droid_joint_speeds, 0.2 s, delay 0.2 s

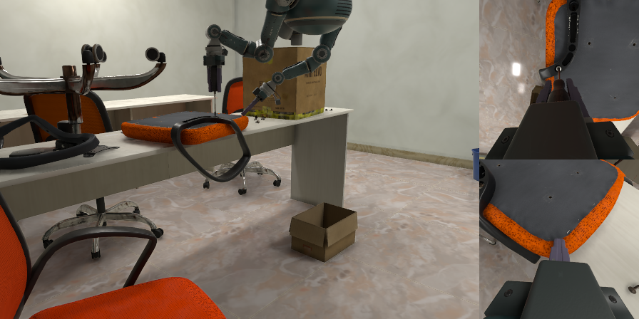R joints 6 -12 -43 56 1 -24 -8, 305 131 832, 46 53 -71, 76 -65 0, 0. L joints 25 -12 53 112 -30 -115 51, 243 351 962, 0 1 -100, 92 40 0, 30. Torso joints 705. Camera -1031 1351 1075, 72 -64 -25, -67 -74 -1

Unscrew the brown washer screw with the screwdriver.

[-0.01, 0.01, 0.00, 0.02, 0.00, -0.01, 0.00, 1.00, 0.00, -0.03, 0.04, 0.05, -0.02, 0.00, -2.26, 1.00, -0.002]
